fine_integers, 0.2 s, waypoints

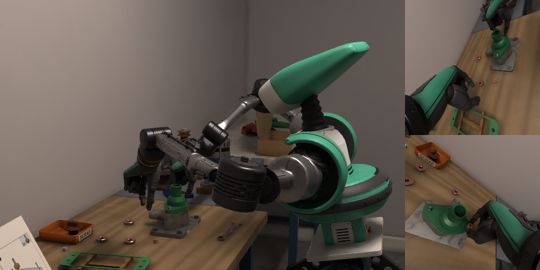R 487 -53 91, -2 1 -100, 99 -11 -2, 4, tips 14 33 124, 16 60 124, 6 44 68, -10 40 60, -22 40 55. L 493 215 137, 1 0 -100, -71 70 -1, 15, tips 15 -26 124, 15 -68 126, 6 -44 74, -10 -40 66, -21 -39 59. Base. Camera -103 1554 575, 31 -94 -17, -95 -31 1
48670,-5285,9063,-23246,-20875,159,362,1369,3317,12369,1606,5973,12427,637,4384,6800,-964,3984,6043,-2171,3997,5464,49270,21533,13708,-12083,28908,-32,1475,1514,-2598,12407,1539,-6790,12557,623,-4355,7405,-1025,-4039,6575,-2123,-3879,5936,0,0,0

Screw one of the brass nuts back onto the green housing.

48655,-5109,9180,-13181,-28295,1,117,1396,3460,12367,1553,5987,12481,635,4382,7102,-966,3986,6350,-2107,3946,5716,49280,21541,13692,-12084,28906,-17,1366,1549,-2641,12391,1526,-6675,12498,603,-4307,7422,-1036,-4052,6576,-2094,-3898,5987,-36,36,6
